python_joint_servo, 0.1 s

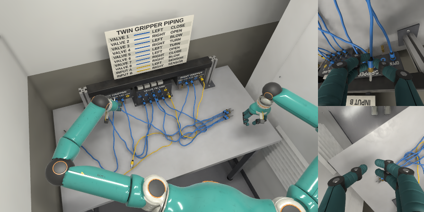R joints 129 69 -86 99 112 -92 -32, 499 -182 203, -1 0 -100, 1 100 0, 15, tips 0 -16 146, 12 16 146, -12 16 147. L joints 106 119 -82 110 96 -56 -70, 498 506 178, 53 3 -85, -4 100 1, 6, tips 0 12 145, 12 -10 146, -12 -12 146. Torso joints 406. Base. Camera -127 199 1128, 57 7 -82, 14 -99 2
right.servo_j([2.255, 1.207, -1.498, 1.725, 1.961, -1.613, -0.564])
right.gripper.move(0.015)
right.move_thumb(0.000, -0.016, 0.146)
right.move_index(0.012, 0.016, 0.146)
right.move_middle(-0.012, 0.016, 0.147)
left.servo_j([1.849, 2.085, -1.434, 1.918, 1.678, -0.986, -1.230])
left.gripper.move(0.006)
left.move_thumb(0.000, 0.012, 0.145)
left.move_index(0.012, -0.010, 0.146)
left.move_middle(-0.012, -0.012, 0.146)
torso.move(0.406)
base.move(0.000, 0.000, 0.000)

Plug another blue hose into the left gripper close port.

right.servo_j([2.255, 1.207, -1.498, 1.724, 1.961, -1.612, -0.565])
right.move_thumb(0.000, -0.017, 0.146)
right.move_index(0.012, 0.017, 0.147)
left.servo_j([1.847, 2.013, -1.407, 1.859, 1.674, -1.060, -1.172])
left.gripper.move(0.000)
left.move_thumb(0.000, -0.003, 0.138)
left.move_index(0.012, 0.001, 0.141)
left.move_middle(-0.012, 0.000, 0.141)
